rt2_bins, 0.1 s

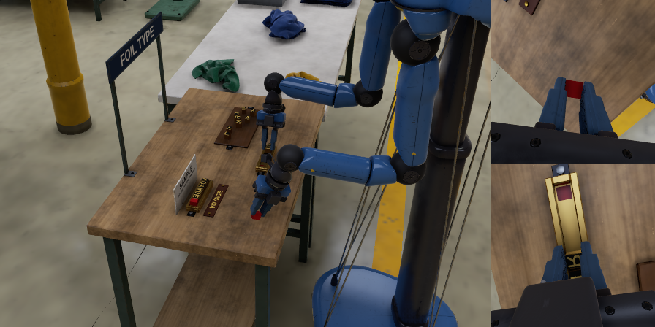R 422 -215 44, 10 39 -92, 97 -23 0, 21. L 453 188 80, 39 -11 -91, -91 -23 -36, 21. Base. Camera 436 1527 1171, 3 -82 -57, -100 -3 -2

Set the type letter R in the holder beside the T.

0 128 127 127 128 128 128 222 128 128 128 128 128 128 255 128 128 128
